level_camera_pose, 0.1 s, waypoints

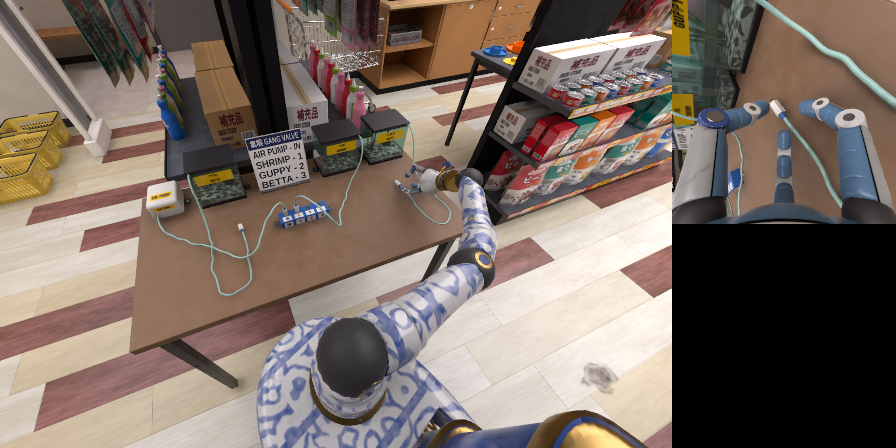R 279 684 777, -47 60 65, 21 79 -58, 39, tips 0 -28 146, 24 14 146, -24 14 146. Camera 1517, 0 77 64, 100 0 0
R570671444453560565521579442039t500500500i500500500m500500500

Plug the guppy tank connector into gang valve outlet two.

R567671445454561564521578441037t500502499i496499499m502499499
